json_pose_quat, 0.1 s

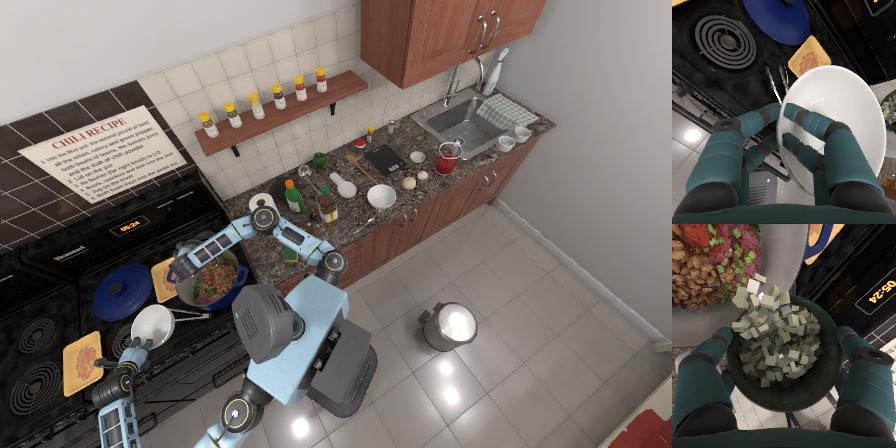R 629 -52 238, 64 -32 -70, 77 34 54, 104, tips 19 -59 132, 19 61 131, -19 57 132, -19 -55 132. L 543 293 213, 61 -36 -71, 9 -86 51, 0, tips 19 6 129, 19 -9 130, -19 -10 130, -19 4 130. Base. Camera -169 46 1186, 31 -43 -85, -87 -49 -7
{"right": {"position": [0.629, -0.052, 0.238], "rotation": [0.379, 0.571, 0.724, 0.078], "gripper": 0.104, "thumb": [0.019, -0.059, 0.132], "index": [0.019, 0.061, 0.131], "middle": [-0.019, 0.057, 0.132], "ring": [-0.019, -0.055, 0.132]}, "left": {"position": [0.543, 0.293, 0.213], "rotation": [0.235, 0.916, 0.124, 0.300], "gripper": 0.000, "thumb": [0.019, 0.006, 0.129], "index": [0.019, -0.009, 0.130], "middle": [-0.019, -0.010, 0.130], "ring": [-0.019, 0.004, 0.130]}, "base": [0.000, 0.000, 0.000]}

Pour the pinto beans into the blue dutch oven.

{"right": {"position": [0.622, -0.042, 0.243], "rotation": [0.459, 0.510, 0.724, 0.071], "gripper": 0.089, "thumb": [0.017, -0.023, 0.134], "index": [0.022, 0.005, 0.128], "middle": [-0.016, 0.011, 0.130], "ring": [-0.016, -0.016, 0.130]}, "left": {"position": [0.542, 0.293, 0.214], "rotation": [0.238, 0.915, 0.124, 0.300], "thumb": [0.019, -0.018, 0.114], "index": [0.018, 0.029, 0.099], "middle": [-0.020, 0.021, 0.109], "ring": [-0.020, -0.024, 0.112]}}
